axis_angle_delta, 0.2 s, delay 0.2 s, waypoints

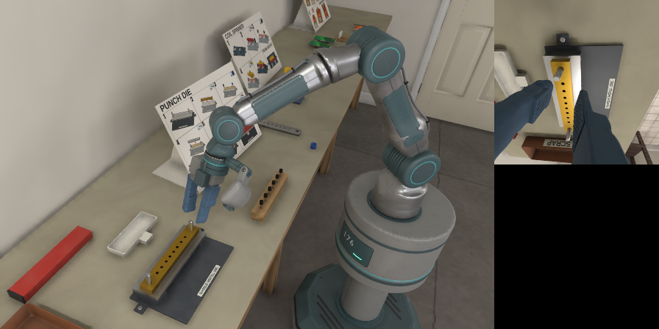R 672 -80 119, 31 12 -94, -34 94 0, 33. Base. Camera 940 584 820, -41 -69 -60, -88 47 6

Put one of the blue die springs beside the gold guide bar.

position: -10.4 -5.5 -0.8; rotation: 0.00 0.03 -1.00 26.0; gripper: 3.3
base: 0.0 0.0 0.0
